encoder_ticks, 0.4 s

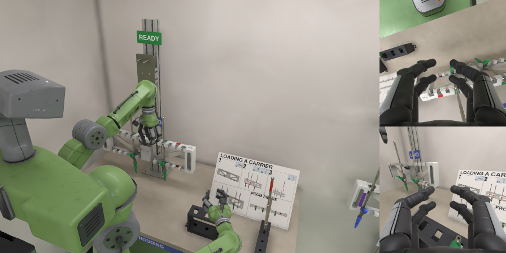R joints 40 -7 31 76 112 -85 35, 595 -311 244, 85 52 0, 52 -85 1, 30, tips 19 -23 147, 18 23 147, -18 23 146, -18 -23 147. L joints -17 68 46 1 64 -153 -27, 647 31 412, 0 0 -100, 31 95 0, 26, tips 18 21 147, 18 -21 147, -18 -21 147, -18 21 147. Torso joints 805. Base. Camera -294 -547 1056, 82 33 -46, 38 -92 2
2501,1969,2398,2916,3318,1084,2443,30,19,-23,147,18,23,147,-18,23,146,-18,-23,147,1856,2826,2566,2058,2775,313,1738,26,18,21,147,18,-21,147,-18,-21,147,-18,21,147,805,0,0,2048

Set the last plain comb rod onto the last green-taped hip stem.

2500,1969,2398,2917,3317,1084,2443,30,19,-23,147,18,23,146,-18,22,146,-18,-23,147,1857,2825,2567,2058,2775,312,1738,26,18,21,147,18,-22,147,-18,-22,147,-18,21,147,805,-4,-91,2045
